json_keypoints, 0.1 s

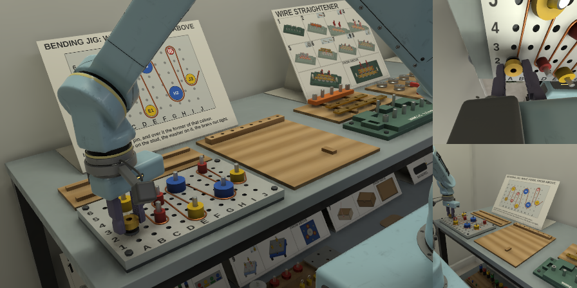R 368 415 44, -1 0 -100, 26 -97 0, 26. Camera -156 589 368, 78 -51 -37, -57 -82 -6
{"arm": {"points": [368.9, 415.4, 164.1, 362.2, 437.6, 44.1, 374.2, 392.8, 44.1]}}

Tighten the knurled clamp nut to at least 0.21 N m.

{"arm": {"points": [375.2, 416.4, 166.1, 377.2, 425.2, 46.0, 373.1, 405.2, 46.2]}}
